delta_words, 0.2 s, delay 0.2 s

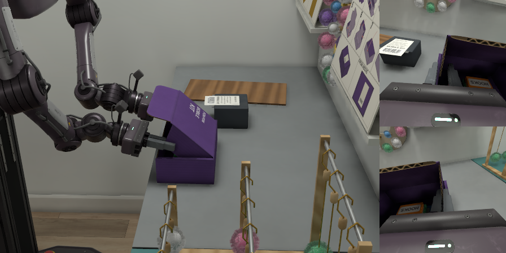R -64 657 1218, 97 21 -12, -13 5 -99, 2. L -43 659 1430, 97 23 -6, -5 -6 -100, 22. Base. Camera 767, -1 44 90, 100 2 0

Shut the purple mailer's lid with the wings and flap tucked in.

R down 2 tipleft 1 close 2 L left 42 up 14 away 25 B500500500
